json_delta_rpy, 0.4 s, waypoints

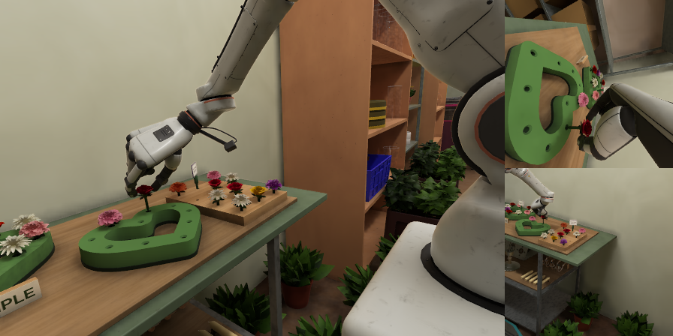R 748 78 116, 61 5 -79, -2 100 4, 22, tips 21 36 176, 22 95 178, 9 64 89, -14 61 79, -31 60 72. Base. Camera 92 404 318, 64 -73 -24, -76 -65 -6

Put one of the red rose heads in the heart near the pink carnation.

{"arm": {"position": {"x": -0.6, "y": 0.3, "z": -25.2}, "rotation": {"roll": 0.2, "pitch": 0.0, "yaw": -0.1}, "grip": 0.05, "thumb": {"thumb_x": 1.4, "thumb_y": 9.9, "thumb_z": -2.1}, "index": {"index_x": 1.2, "index_y": -10.0, "index_z": -2.1}, "middle": {"middle_x": 0.0, "middle_y": 0.3, "middle_z": 0.8}, "ring": {"ring_x": -0.5, "ring_y": 0.1, "ring_z": 0.3}, "little": {"little_x": 0.7, "little_y": 0.0, "little_z": 0.0}}, "base": {"forward": -0.2, "left": 0.1, "turn_left": 0.0}}
